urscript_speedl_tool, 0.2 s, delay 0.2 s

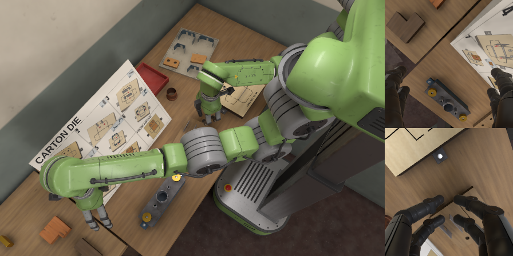R 52 915 488, -3 100 2, 43 3 -90, 13, tips 19 -14 147, 18 15 146, -18 15 147, -18 -15 147. L -264 815 159, 0 100 0, -18 0 98, 126, tips 18 74 147, 18 -74 147, -18 -74 147, -18 74 147. Base. Camera 979, 0 90 43, 100 0 0

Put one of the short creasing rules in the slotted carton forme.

speedl(in_tool([-0.114, -0.010, 0.025, 0.01, 0.02, -1.16]), a=5) # right
rq_move(228) # right
set_thumb([0.000, 0.000, 0.000]) # right
set_index([0.000, 0.000, 0.000]) # right
set_middle([0.000, 0.000, 0.000]) # right
set_ring([0.000, 0.000, 0.000]) # right
speedl(in_tool([0.000, 0.000, 0.000, 0.00, 0.00, 0.00]), a=5) # left
rq_move(0) # left
set_thumb([0.000, 0.000, 0.000]) # left
set_index([0.000, 0.000, 0.000]) # left
set_middle([0.000, 0.000, 0.000]) # left
set_ring([0.000, 0.000, 0.000]) # left
set_base([0.000, 0.000, 0.00])
